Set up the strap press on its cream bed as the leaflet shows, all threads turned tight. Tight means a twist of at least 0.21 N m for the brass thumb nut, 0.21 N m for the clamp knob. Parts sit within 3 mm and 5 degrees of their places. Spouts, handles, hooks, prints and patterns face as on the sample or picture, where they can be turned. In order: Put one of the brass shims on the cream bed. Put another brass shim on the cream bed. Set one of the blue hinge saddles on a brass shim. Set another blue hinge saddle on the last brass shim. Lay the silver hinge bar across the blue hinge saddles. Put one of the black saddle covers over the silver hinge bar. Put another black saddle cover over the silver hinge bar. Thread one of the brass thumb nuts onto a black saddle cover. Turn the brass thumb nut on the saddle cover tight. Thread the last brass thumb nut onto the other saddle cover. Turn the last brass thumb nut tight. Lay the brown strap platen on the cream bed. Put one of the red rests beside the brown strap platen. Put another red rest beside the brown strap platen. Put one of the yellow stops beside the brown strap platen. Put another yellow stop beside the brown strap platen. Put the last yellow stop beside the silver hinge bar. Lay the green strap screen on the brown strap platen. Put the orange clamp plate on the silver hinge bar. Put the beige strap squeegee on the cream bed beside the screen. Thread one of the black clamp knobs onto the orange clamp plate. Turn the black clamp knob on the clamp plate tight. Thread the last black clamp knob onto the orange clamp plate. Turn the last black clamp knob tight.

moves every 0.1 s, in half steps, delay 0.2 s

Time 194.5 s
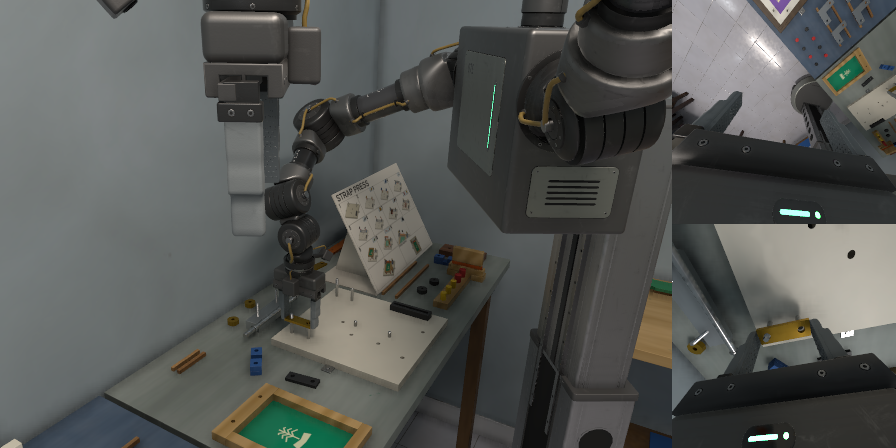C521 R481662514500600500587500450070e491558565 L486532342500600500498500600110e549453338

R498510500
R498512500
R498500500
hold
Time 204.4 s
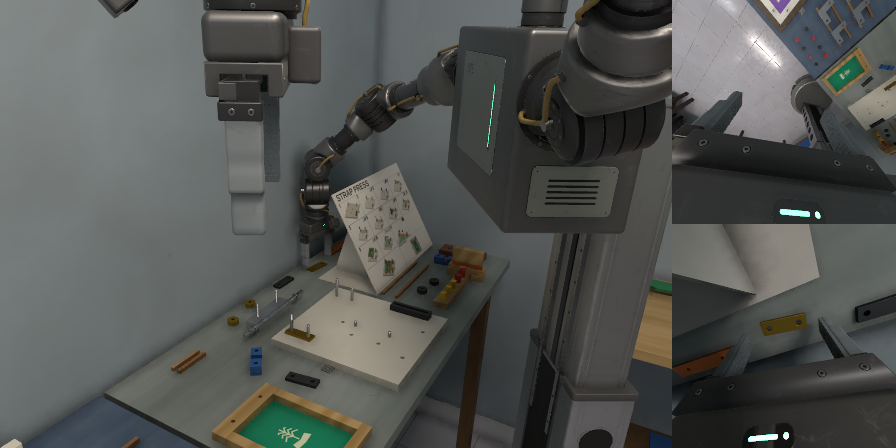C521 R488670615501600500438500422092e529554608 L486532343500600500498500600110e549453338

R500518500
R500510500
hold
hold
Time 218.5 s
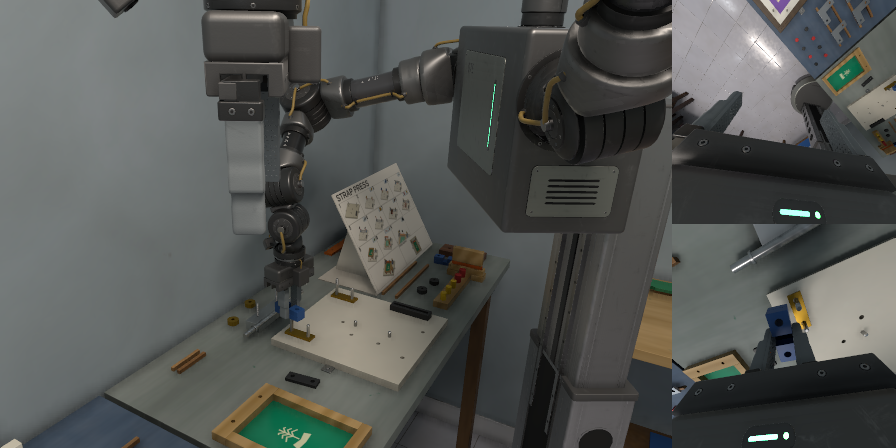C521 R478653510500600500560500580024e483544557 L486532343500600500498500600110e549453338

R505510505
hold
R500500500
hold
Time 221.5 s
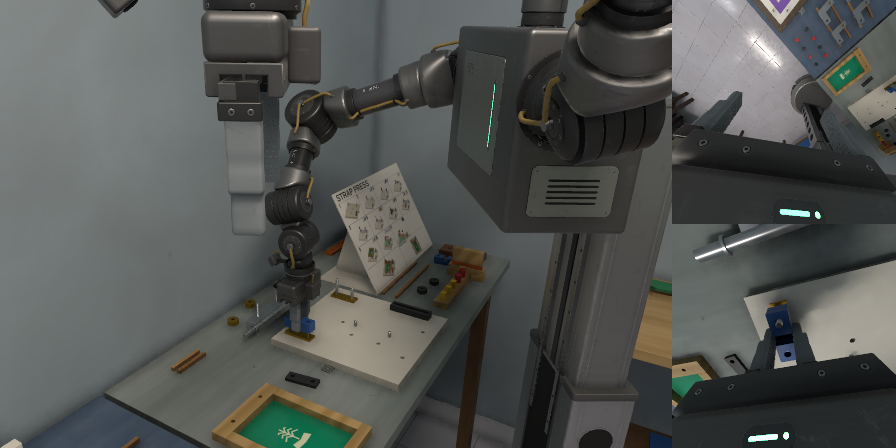C521 R482666514500600500550500587024e486552559 L486532343500600500498500600110e549453338

R500512500
R500508500500500500510e507514505
R500502500500500500508
hold
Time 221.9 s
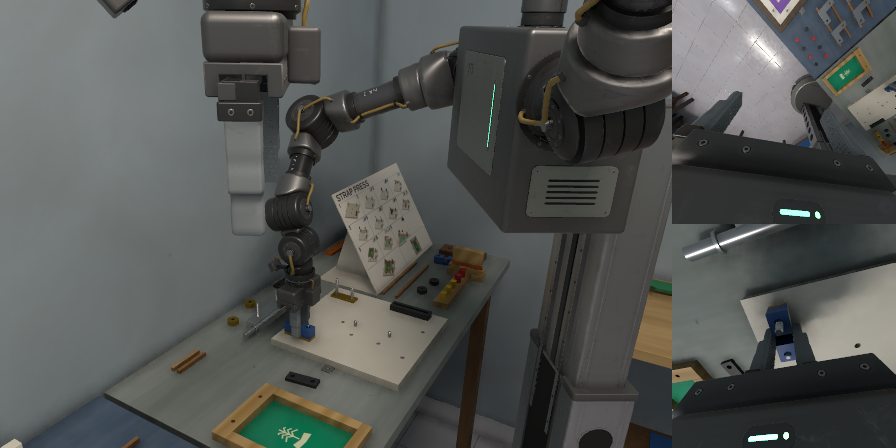C521 R481669514500600500550500587024e487555558 L486532343500600500498500600110e549453338

hold
hold
R500490500
R502478500
R502462502500504500500
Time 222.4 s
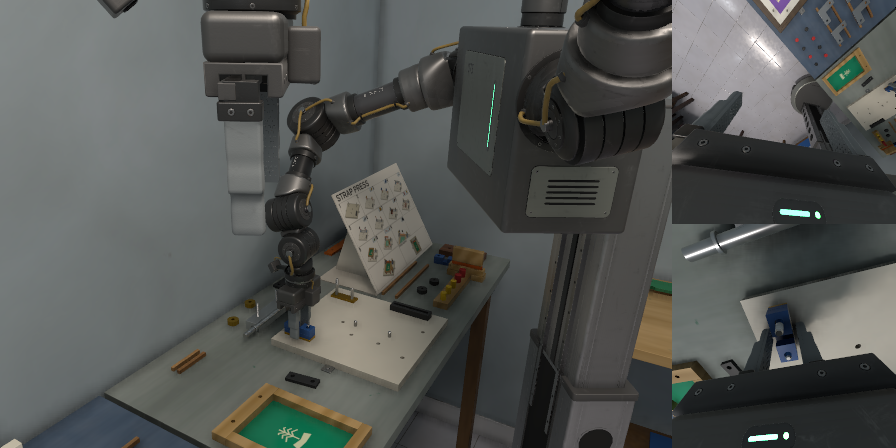C521 R481669514500600500550500587034e488556559 L486532343500600500498500600110e549453338

R507450509500510500500
R531442533500524500500
R557446560500538500500
R574458579500548500500
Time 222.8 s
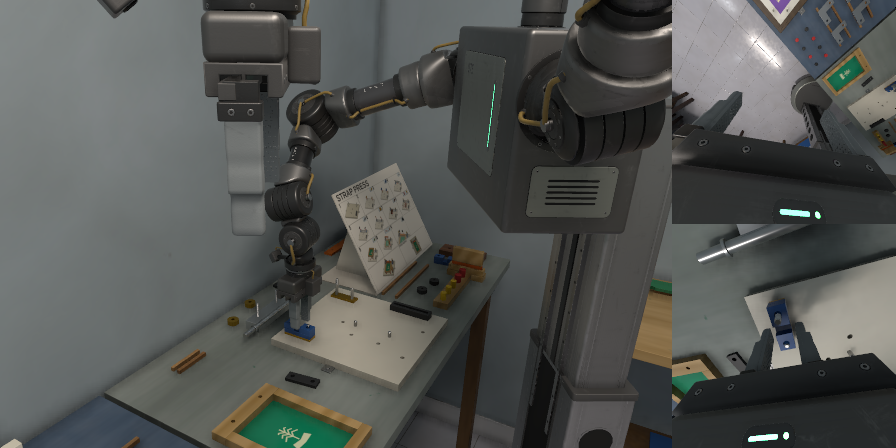C521 R482661515500600500553500585032e487551562 L486532343500600500498500600110e549453338

R581472588500556500514e555484596
R583484589500560500500e564488594
R583488587500564498500
R585492587500568498500
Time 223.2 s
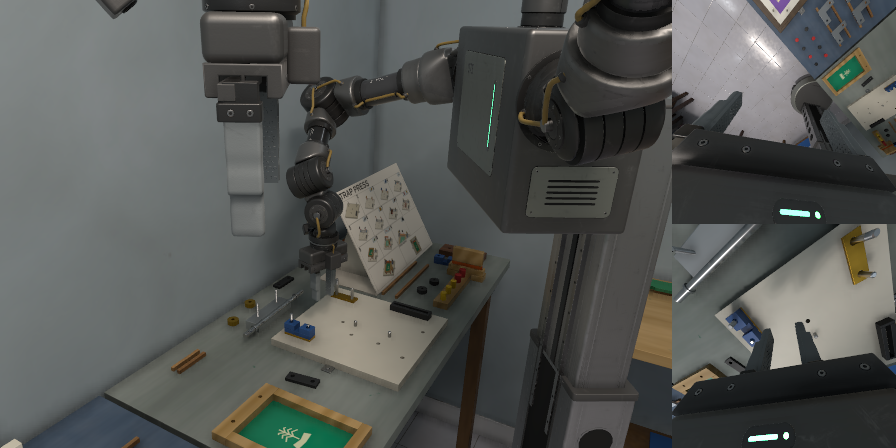C521 R496652531500600500579500562032e496546581 L486532343500600500498500600110e549453338

R585496589500570500500
R585500589500574500500
R585500589500576500500e631488580
R583502589500574500500
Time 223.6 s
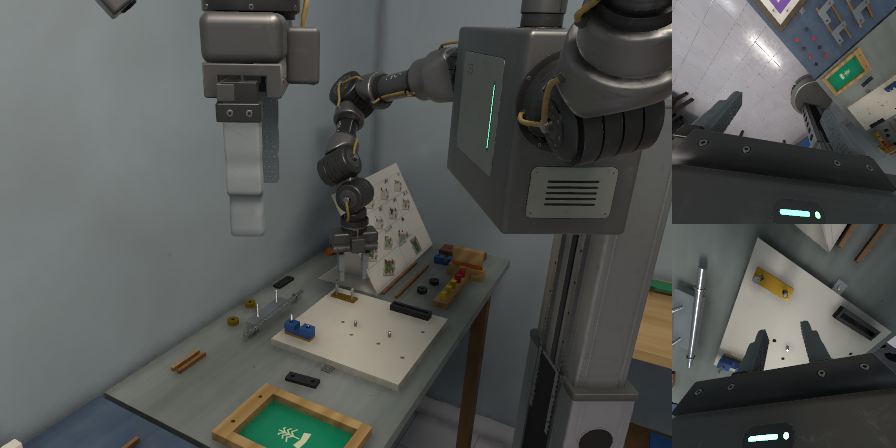C521 R514650550500600500599500515046e515545602 L486532342500600500498500600110e549453338

R583504589500574500500
R585504589500578500500
R583504587500576500500
R583508587500574500500
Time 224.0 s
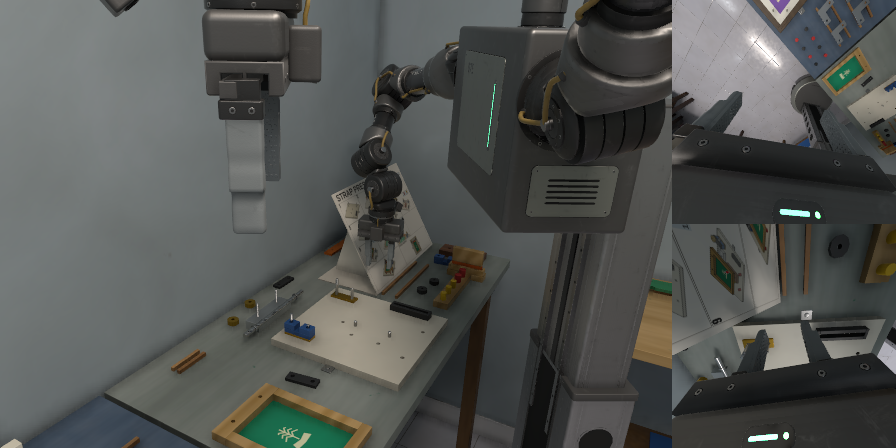C521 R533651570500600500591500458046e544540618 L486532343500600500498500600110e549453338

R583510587500574500500
R583510589500572500500
R583510589500570500500
R583512589500566500500
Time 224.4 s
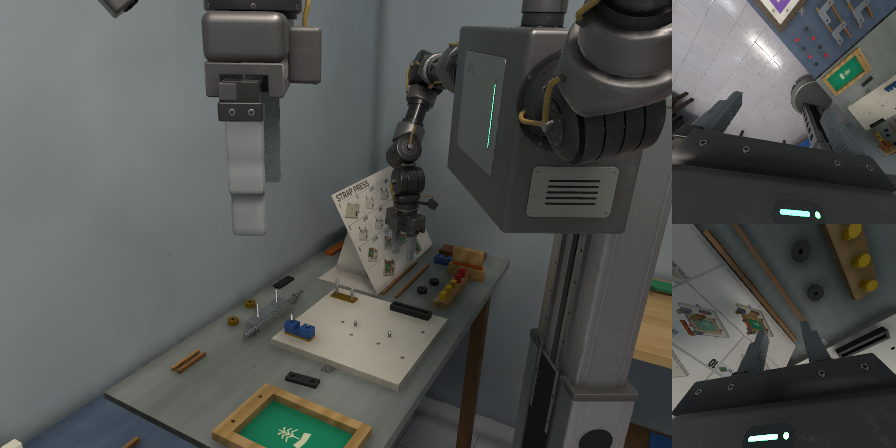C521 R551652589500600500554500416046e565530623 L486532343500600500498500600110e549453338

R581516586500562500500e514482500 Le502500500
R579518584500558500500e500496500
R576520581500552500500e494510501
R565520572500542500500e490520500
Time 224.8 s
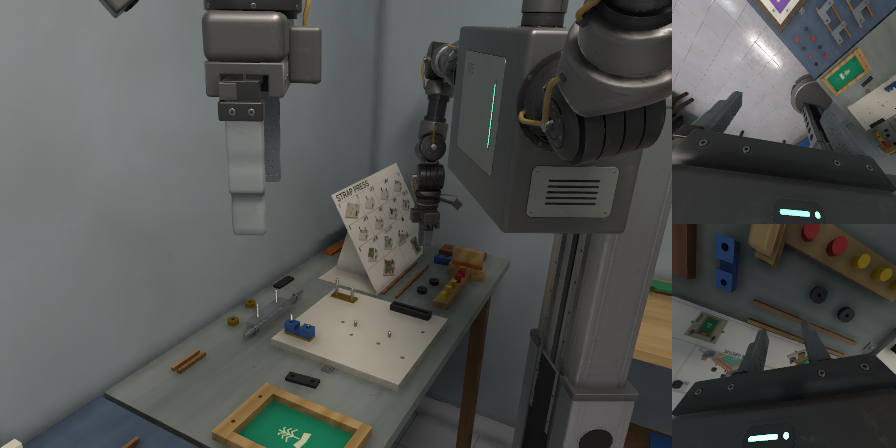C521 R568655609500600500505500400046e573524624 L486532343500600500498500600110e549453338

R552520555500530500500
R537520536500520500500
R521518520502512500500
R511510510502506500500
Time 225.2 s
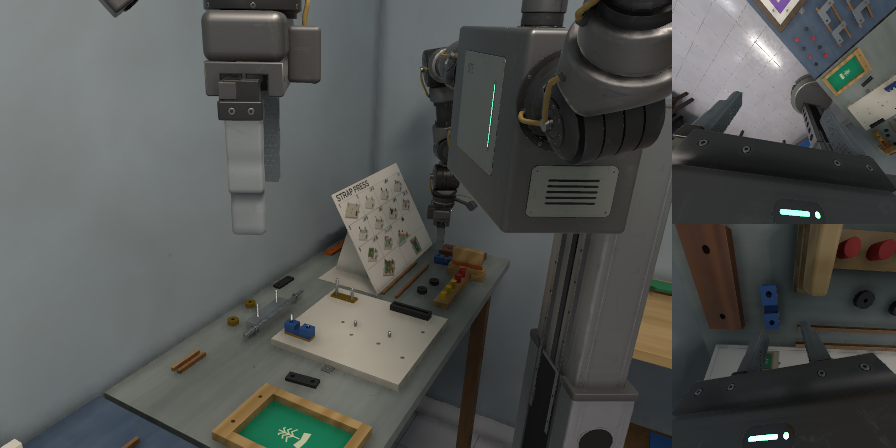C521 R583660625500600500473500404046e571528624 L486532343500600500498500600110e549453338

hold
hold
R498500500500500500500
R500500500
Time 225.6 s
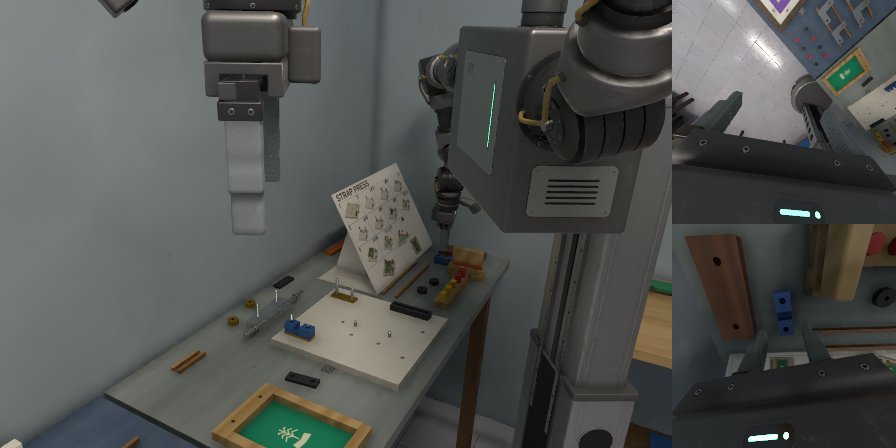C521 R586662628500600500467500405046e570531623 L486532343500600500498500600110e549453338

R500508498500504500500
R503518496500508500500
R503530496500512500500
R502540498500514500500
R500544498500510500500e497544491
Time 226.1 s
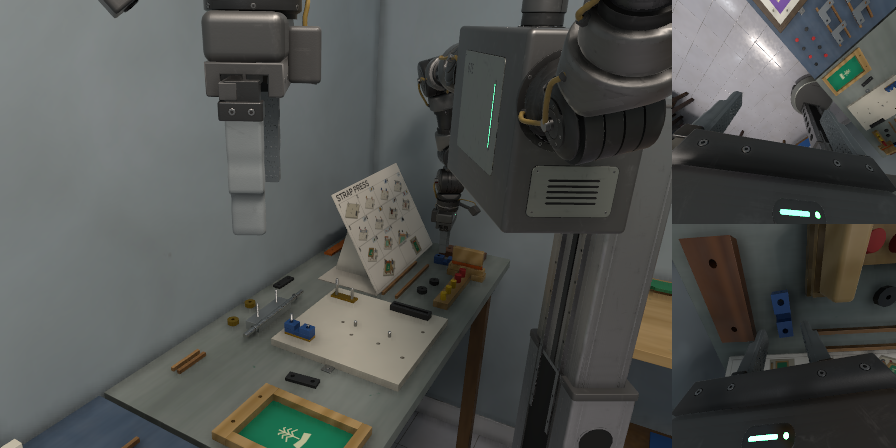C521 R586664627500600500465500406046e569534623 L486532343500600500498500600110e549453338

R500538500
R504526501
R498516500
hold
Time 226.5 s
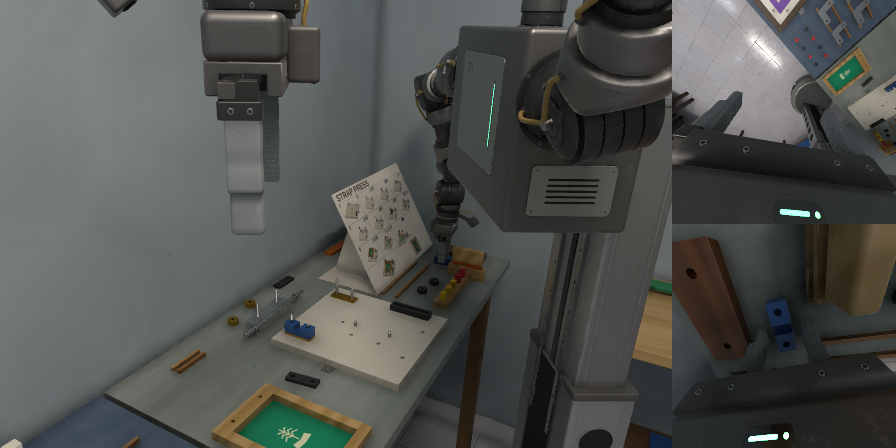C521 R586673627500600500458500409046e568543621 L486532343500600500498500600110e549453338

R500502500
R500500500500500500460
R500500500500500500460
R500500500500500500460
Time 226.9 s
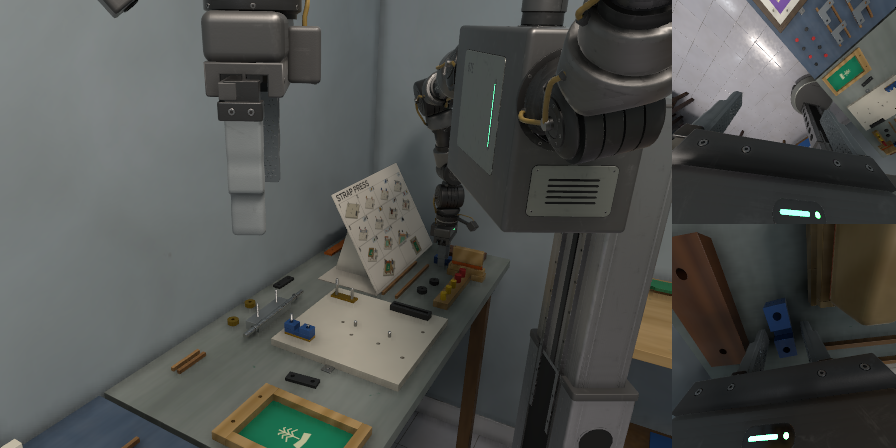C521 R586675627500600500458500409046e568545621 L486532343500600500498500600110e549453338

R500500500500500500466
hold
hold
hold
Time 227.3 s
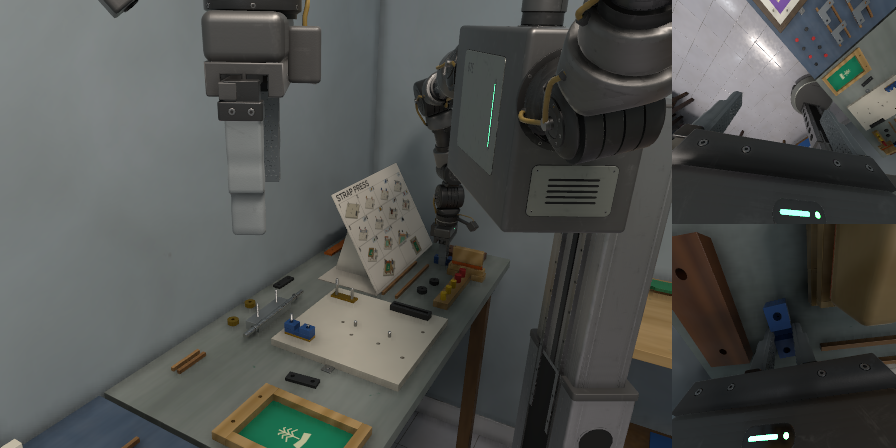C521 R586675627500600500458500409024e568545621 L486532343500600500498500600110e549453338

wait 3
R498482498500494500500
R495462495500486500500
R477444480500468500500
R456432460500448500500
R438430445500430500500
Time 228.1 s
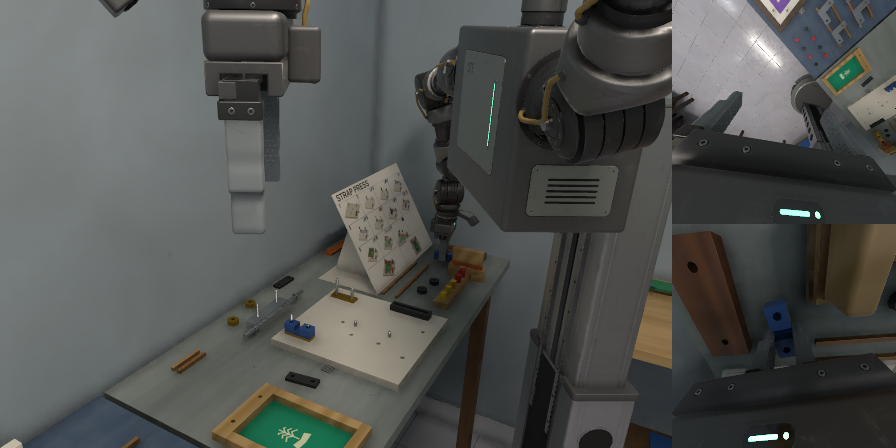C521 R585670626500600500465500406024e568541622 L486532343500600500498500600110e549453338

R428438435500418500500
R424448433498412500500
R425454437498410500500
R427460439500410500500
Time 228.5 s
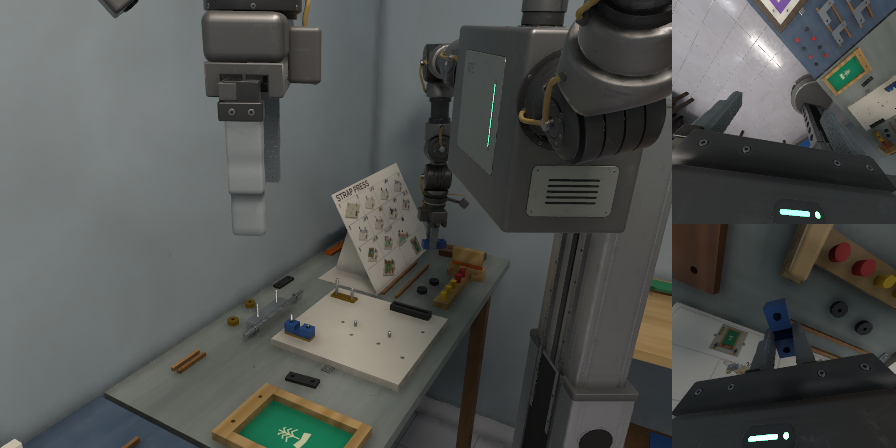C521 R571655613500600501520501402024e571525624 L486532343500600500498500600110e549453338

R427464437500410500500
R429468438500412500500
R429470438500410500500
R427472437500408500500
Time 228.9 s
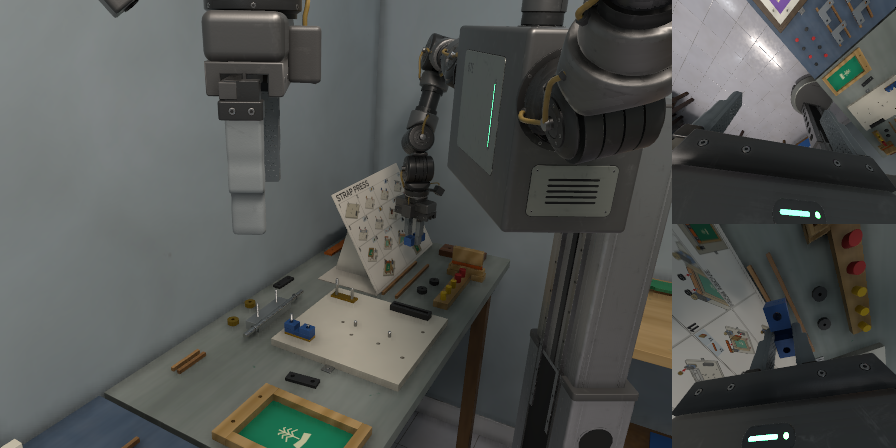C521 R555647600500600500577500436024e572520624 L486532343500600500498500600110e549453338

R428474435500410500500
R428476435500412498500
R424476435500410498500
R418478430500410500500
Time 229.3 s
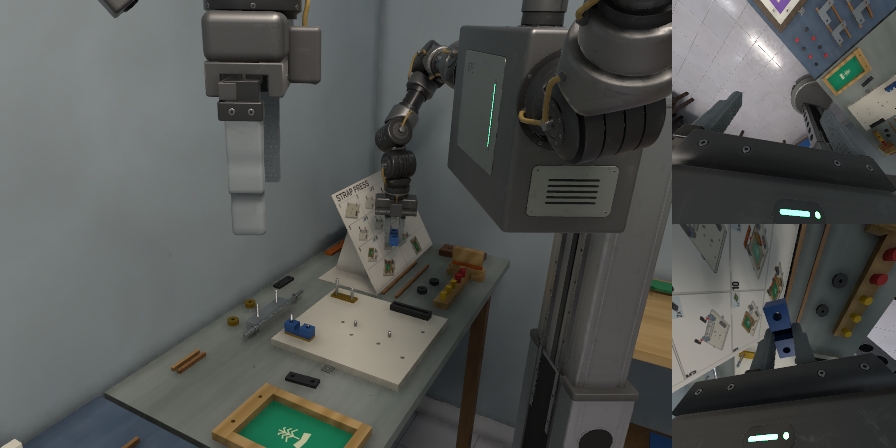C521 R540641586500600500600500500024e566526624 L486532343500600500498500600110e549453338

R417480427500414500500e407560474
R413486423500418500500e390556464
R415496427500426500500
R436532445500446498500
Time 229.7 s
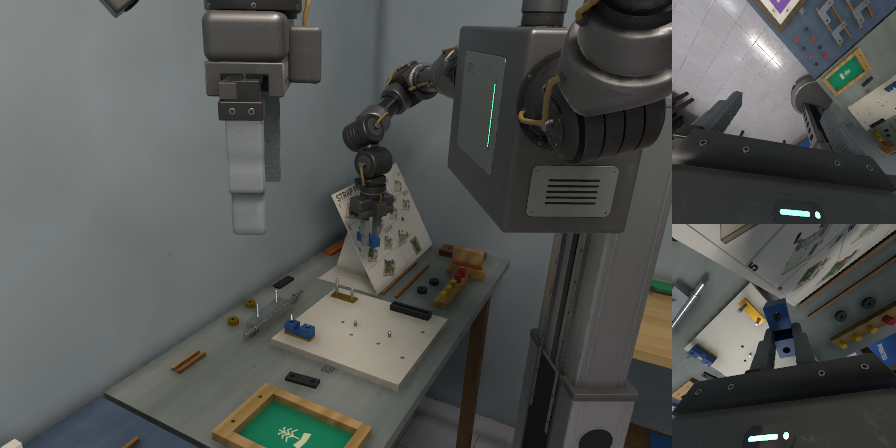C521 R521636570500600500578501563024e550539620 L486532343500600500498500600110e549453338

R460566463500466500500
R486580486500486502500
R500576498
R504556503
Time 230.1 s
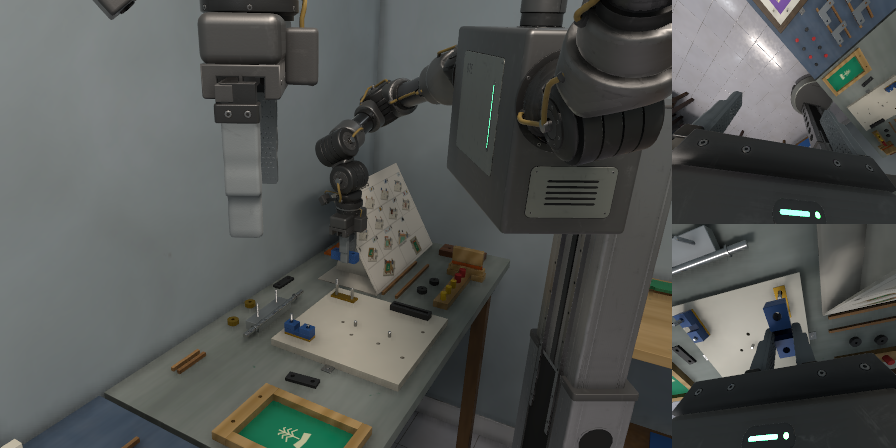C521 R509645559501600500550500587024e532551611 L485532342500600500498500600110e549453338

R502536502
R500516500
hold
hold
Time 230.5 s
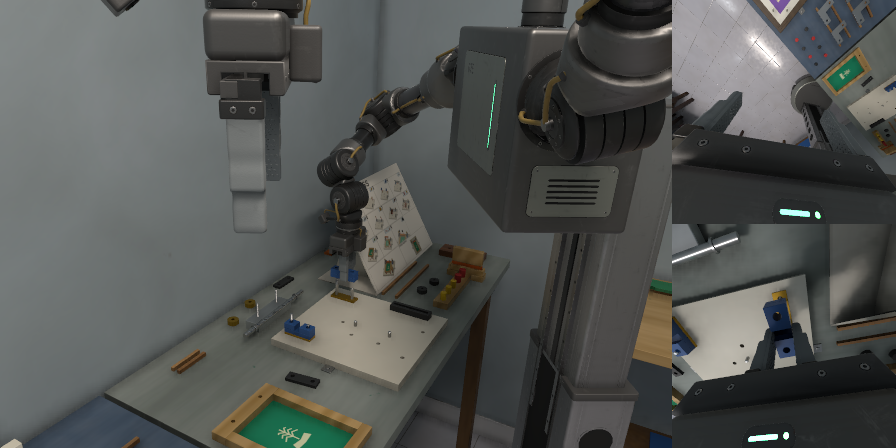C521 R509656559500600500550500587024e533558608 L486531343500600500498500600110e549453338

hold
R502500502
hold
R500502500
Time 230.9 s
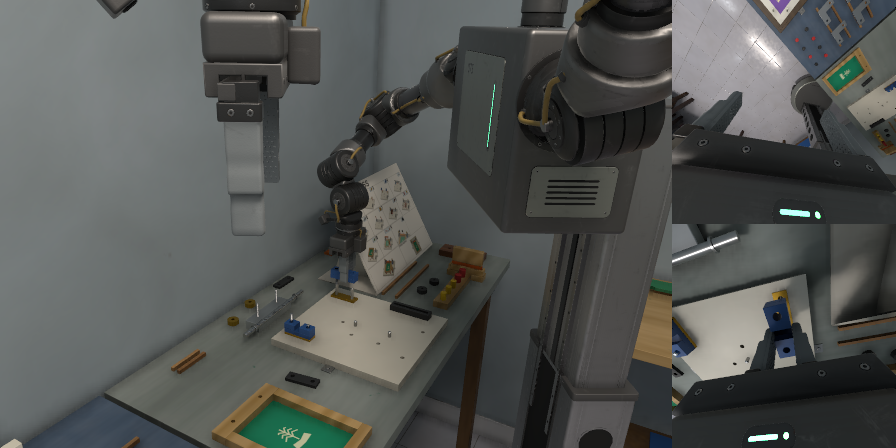C521 R509656559500600500550500587024e533558608 L486532343500600500498500600110e549453338

R502504500
R502506500
R502508500
R500508500
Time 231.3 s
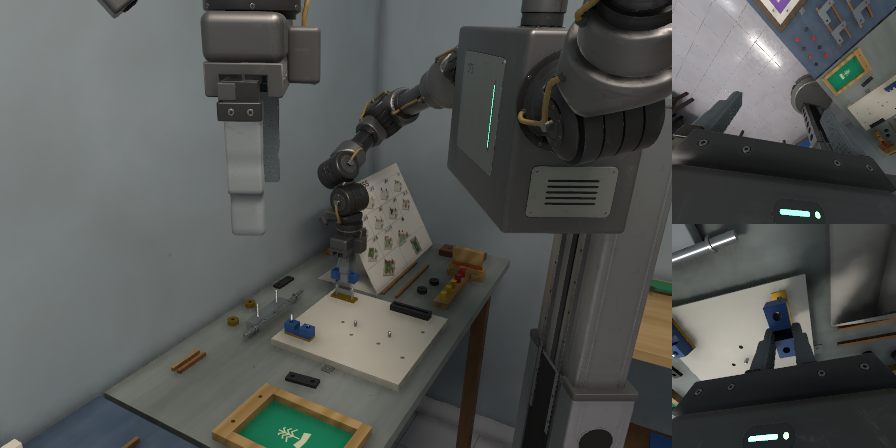C521 R509657559500600500550500587024e533558608 L486532343500600500498500600110e549453338

R500506500
R500506500
R500508500
R500510500
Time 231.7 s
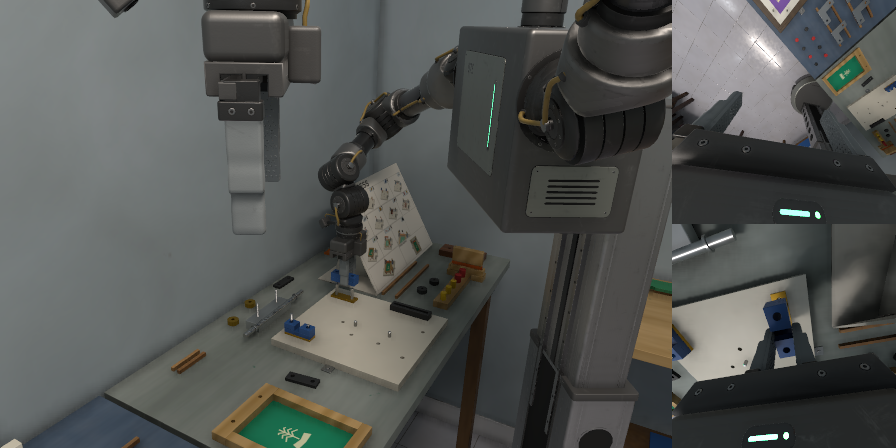C521 R509658559500600500550501587024e534559608 L486532343500600500498500600110e549453338

R502510500
R500508500
R500508500
R500506500
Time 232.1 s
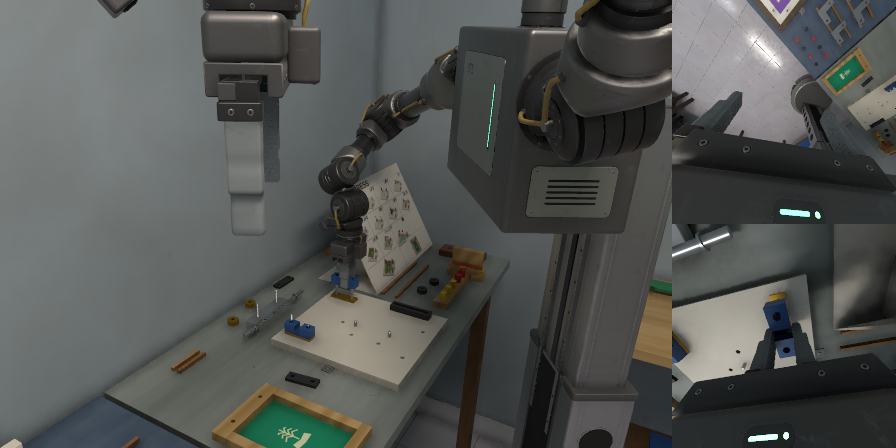C521 R510661559500600500550500587024e534560608 L486532343500600500498500600110e549453338

R500506500
R500506500
R500506498
R500504500
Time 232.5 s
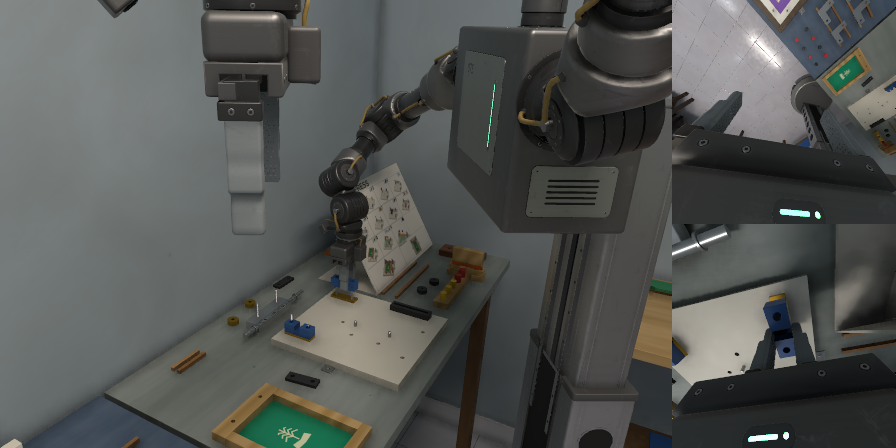C521 R509662559500600500550500587024e534561607 L486532343500600500498500600110e549453338

R502502500
hold
R500500500
hold
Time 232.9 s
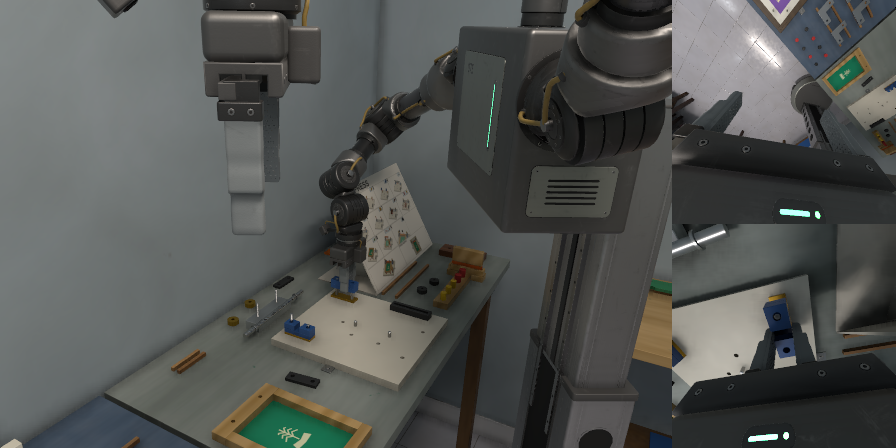C521 R510663559500600500550500587024e534561607 L486532343500600500498500600110e549453338

R500502500
R500504500
R500510500
R500516500
R500518500
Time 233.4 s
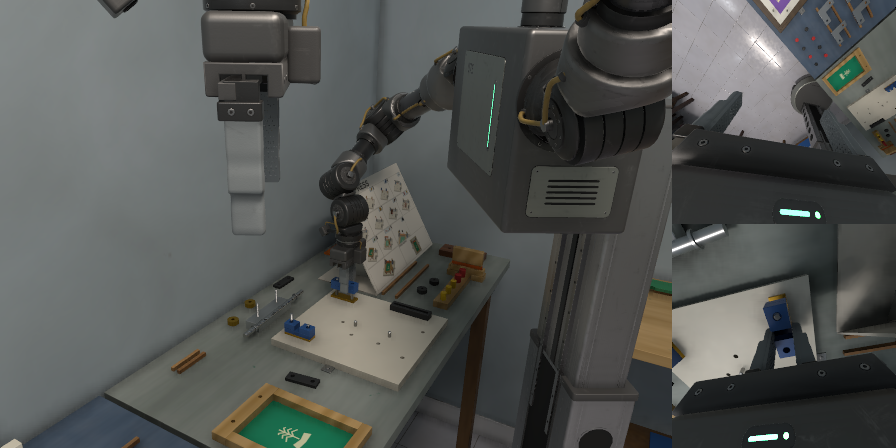C521 R509664559500600500550500587024e534562607 L486532343500600500498500600110e549453338

R500518500
R502514500
R500508500
R500504500500500500510
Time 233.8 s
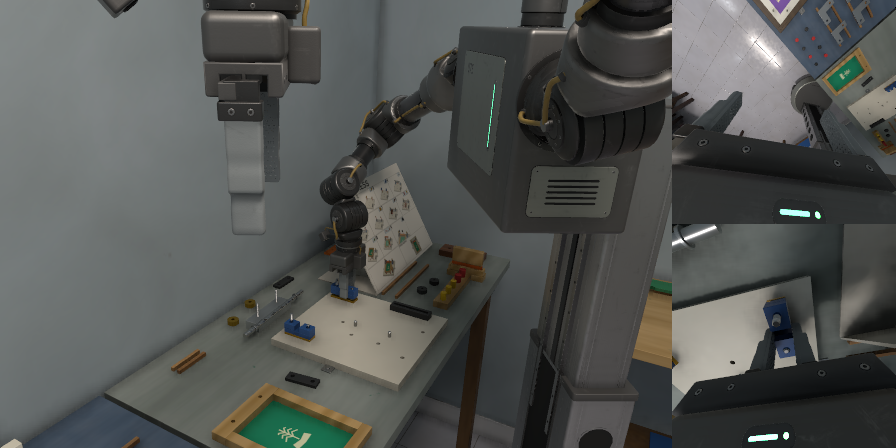C521 R509668559500600500550500587024e534564606 L486532343500600500498500600110e549453338

R500502500500500500509
hold
hold
R500496500
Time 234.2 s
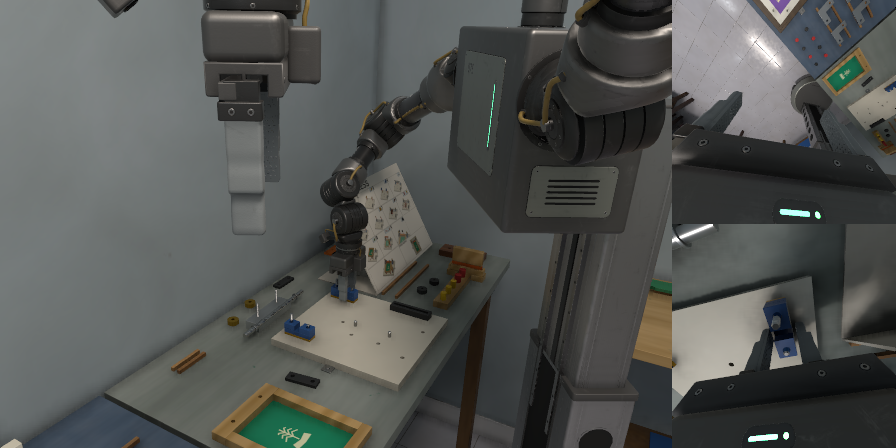C521 R509669559500600500550500587034e534565605 L486532343500600500498500600110e549453338

R500486500
R500472500502502500500
R498458500502506500500
R479450492500524500500
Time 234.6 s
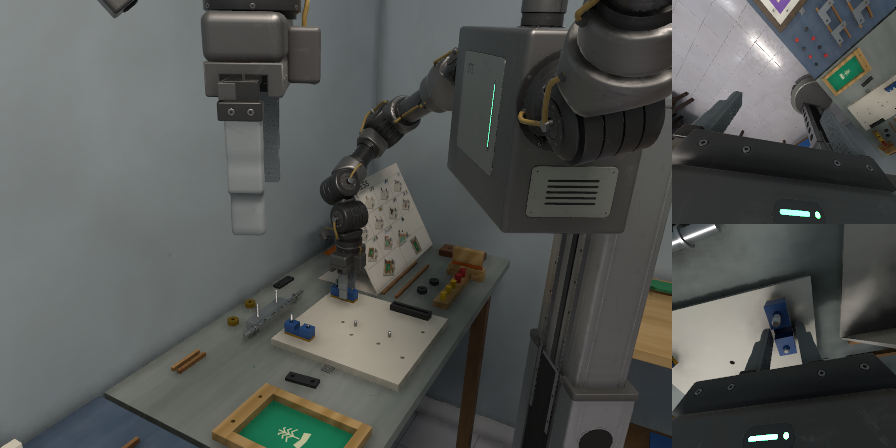C521 R509667559500600500550500586033e534564606 L486532343500600500498500600110e549453338

R444446481498552500500
R422458471500574498500e440496470
R410478469500584498500
R408492469500588500536
